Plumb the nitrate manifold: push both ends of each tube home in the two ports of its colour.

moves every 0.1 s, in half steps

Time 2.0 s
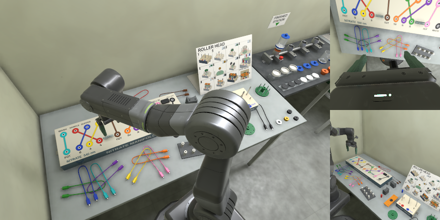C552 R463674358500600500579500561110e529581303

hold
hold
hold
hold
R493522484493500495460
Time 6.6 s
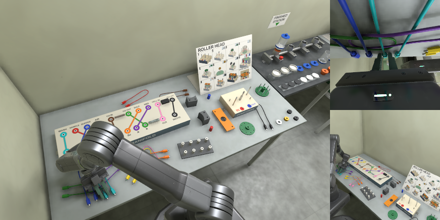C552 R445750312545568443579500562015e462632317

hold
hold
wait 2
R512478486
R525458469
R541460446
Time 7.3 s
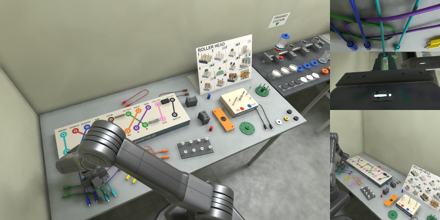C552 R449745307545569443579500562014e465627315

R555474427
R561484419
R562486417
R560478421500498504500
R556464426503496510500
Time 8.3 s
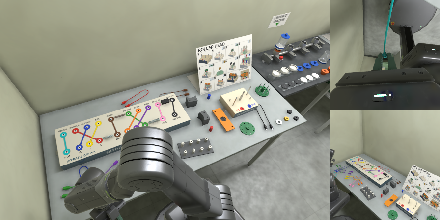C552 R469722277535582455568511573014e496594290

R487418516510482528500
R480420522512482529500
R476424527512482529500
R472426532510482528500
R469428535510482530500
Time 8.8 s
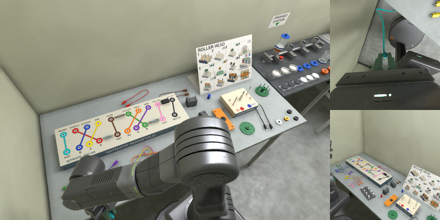C552 R463698284515594470548519586014e521583289

R468432537510482530500
R467434539511482530500
R465434540512482529500
R462434541512482529500
R457440543510482530500
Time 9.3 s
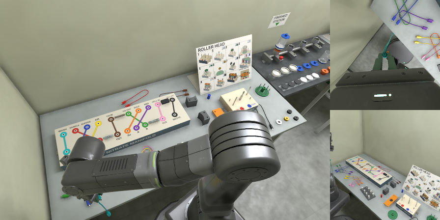C552 R453680295493598481527520594014e537579290

R450444543510482530500
R444452542511482530500
R439462540511482530500
R434470540511482530500
R430478541511484530500
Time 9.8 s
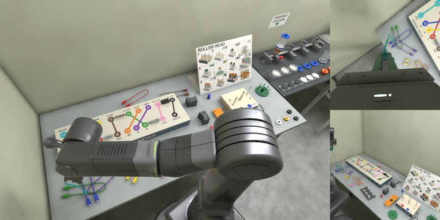C552 R436669307468594488505514599014e538579291

R426486539511484530500
R425494536511482530500
R426498535510482528500
R430498534510484528500
R439498529508488523500
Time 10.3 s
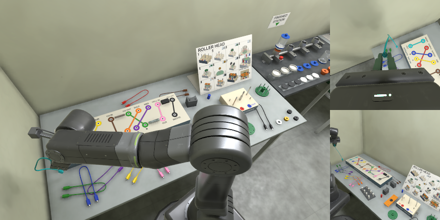C552 R416668317446584490486503599014e529581294

R454498522505492515500
R473498513503494510500
hold
R504498500500500500500
hold
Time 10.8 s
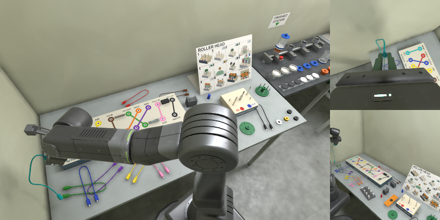C552 R411668319442581490483500599014e524582295

hold
hold
hold
hold
hold
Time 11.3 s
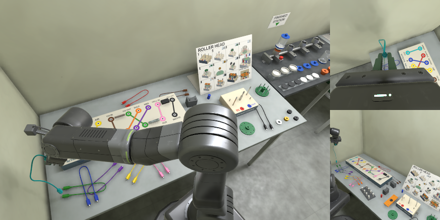C552 R411668319442581490483500599014e524582295

hold
hold
hold
hold
hold
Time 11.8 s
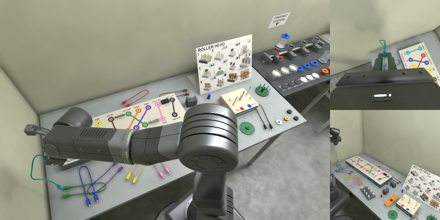C552 R411668319442581490483500599014e524582295

hold
hold
hold
hold
hold
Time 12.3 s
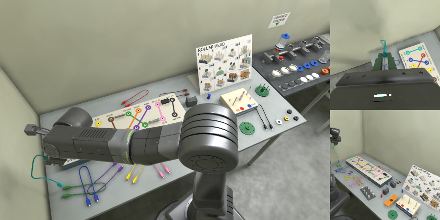C552 R411668319442581490483500599014e524582295

hold
hold
hold
hold
hold
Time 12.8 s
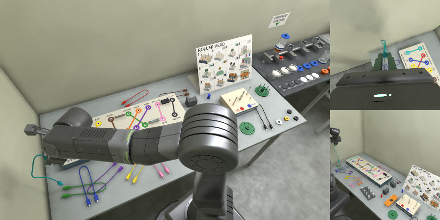C552 R411668319442581490483500599014e524582295

hold
hold
hold
hold
hold
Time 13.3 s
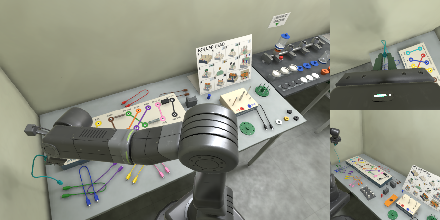C552 R411668319442581490483500599014e524582295

hold
hold
hold
hold
hold
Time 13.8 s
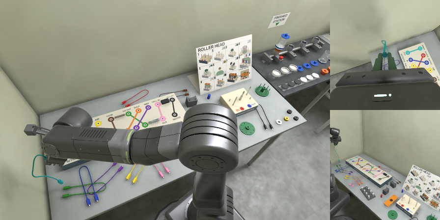C552 R411668319442581490483500599014e524582295

hold
hold
hold
hold
R498516521500498500500
R493538538500492500500
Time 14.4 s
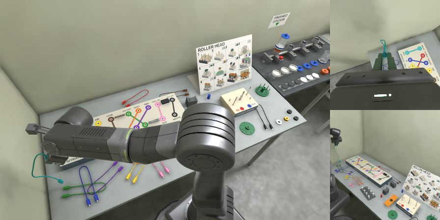C552 R410671322443581489482500598014e523582296

R491566539500486500500
R489586532500480500500
R487592533499476502500
R480590539499476502500
R476582549500480500500
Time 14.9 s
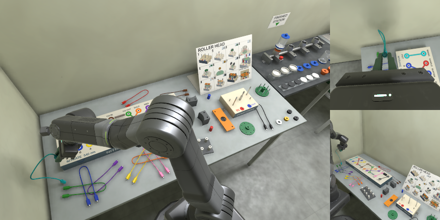C552 R405694332446581477462501593014e505590306

R471576555502486501500
R467568565
R466566568500498500500
R467566566
R468570563
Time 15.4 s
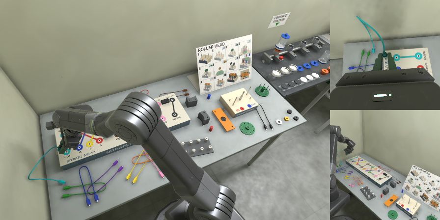C552 R397712348447581475458501591014e488605321

R474576554
R480578544
R488566530
R496550516
R500526506
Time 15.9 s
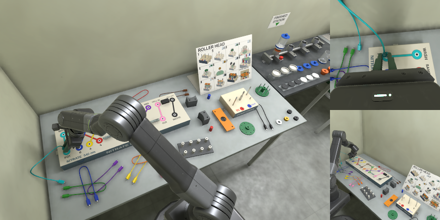C552 R392731359447581475458501591014e477619331

R501506503
hold
hold
hold
hold
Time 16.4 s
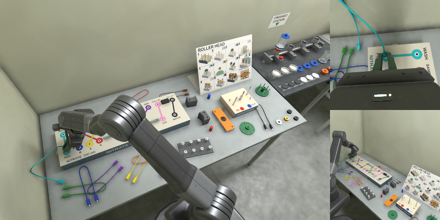C552 R392732359447581475458500591014e477620331

hold
R502498501
R499498502
R499504502
R502510501
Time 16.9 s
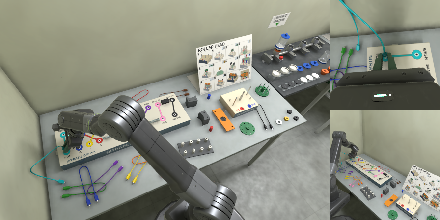C552 R391733360447581475458500591014e476621331

R502516501
R502520501
R503524499
R503534499
R503542499
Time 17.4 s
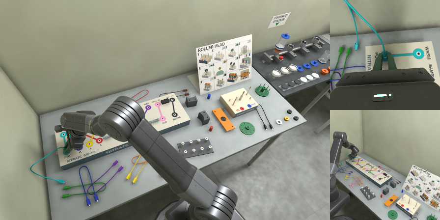C552 R391737360445580475458500591014e475623333

R501546498
R501540498
R501536498
R501518498
R501498498
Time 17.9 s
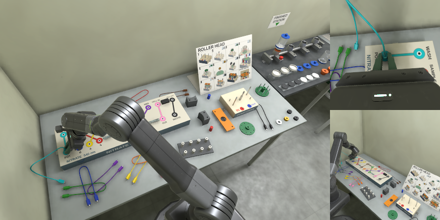C552 R391737360445580475458500591014e475624333

R503492499
hold
hold
R503494499
R503496499500500500510
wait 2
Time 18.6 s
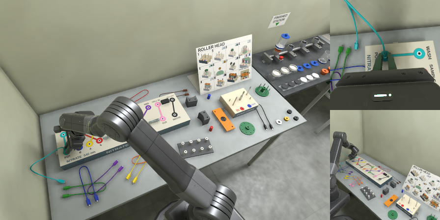C552 R391737360447581475458500591014e475623332

hold
hold
hold
R506496500
R523476503
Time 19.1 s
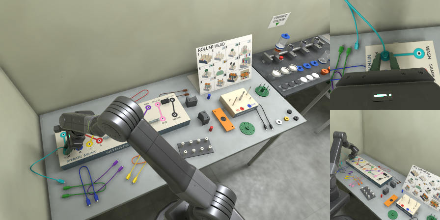C552 R391736360447581475458500591024e475622332

R541454499499502497500
R557454476497508486500
R565470446493514474500
R560486427491516468500
R546496424492518467500
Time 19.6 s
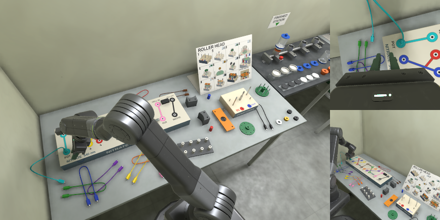C552 R407727348461589475469513594024e483610324

R505504429492518467500
R464510440492516467500
R436520455489516468500
R431526463490516470500
R453530466493514475500
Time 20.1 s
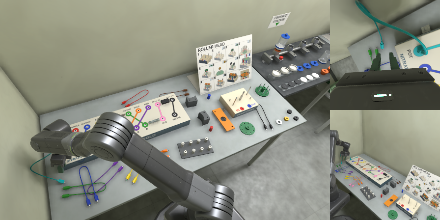C552 R396732336483594472488526596024e471619316

R479528466496510483500
R496514479499504493500
hold
R502498501
hold
hold
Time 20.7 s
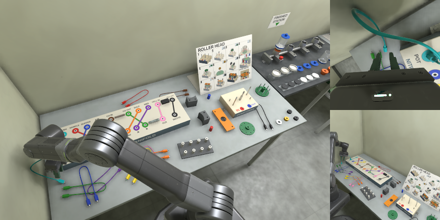C552 R392736331489595471495528596024e466625314

hold
hold
R500520496491494496500
R497540490483488493500
R496552490481486493500
R499544487485486494500
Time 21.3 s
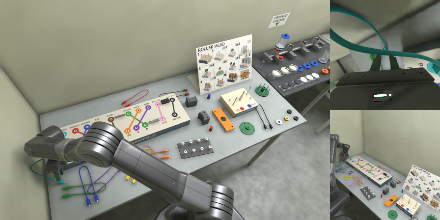C552 R391743329495592461489538592024e461634317

R502534486491490496500
R500520489
R500510494
hold
hold
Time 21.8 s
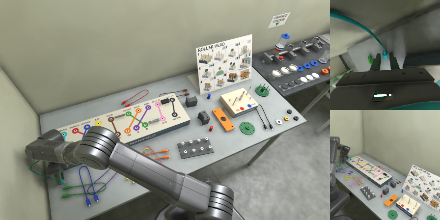C552 R391749327498590457486542590024e459639318

R504498501500500500476
hold
hold
hold
hold
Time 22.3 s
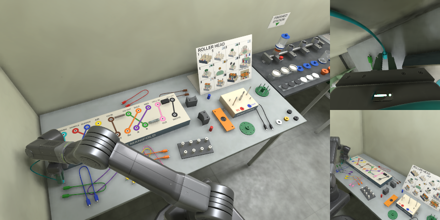C552 R391749327498590457486542590014e459639318

hold
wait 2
R501470507499500504500
R501440518499498508500
R503416520498492516500
R501406518497486524500
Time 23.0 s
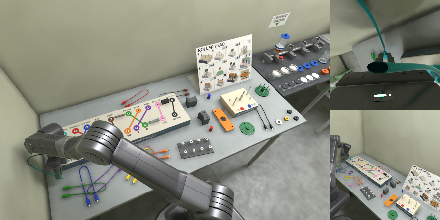C552 R391741330495590457483542589014e463632319

R501404520496482531500
R504408527496482531500
R513422548494484530500
R521438567494482532500
R523458581494482532500
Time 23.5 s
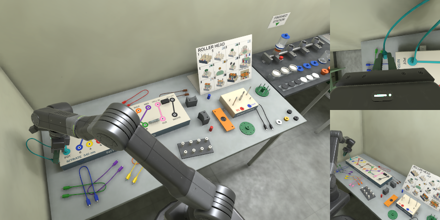C552 R392718339477584451458536583014e475619325

R523472587495484533500
R511482591495484533500
R495488593496482531500
R476498587494482530500
R459504580494484532500
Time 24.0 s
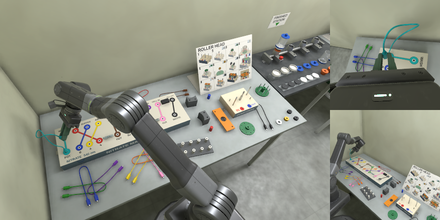C552 R393712366461571442433522571014e478628343

R450518575495484533500
R450534566495484533500
R460556551495484533500
R473570534495486528500
R487566521497492518500
